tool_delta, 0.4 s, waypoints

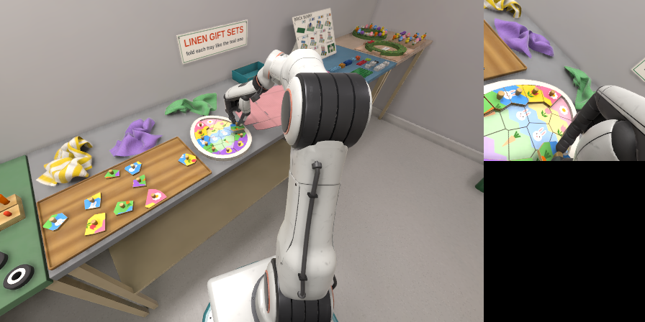R -22 515 704, -5 100 4, -85 -6 53, 0, tips 21 51 176, 23 79 178, 10 64 89, -14 61 80, -31 59 72. Base. Camera 583, 0 74 68, 100 0 0

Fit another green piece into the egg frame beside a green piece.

R499499513500500499501t501509498i502492497m500499500r500500500l501500500 B500500500
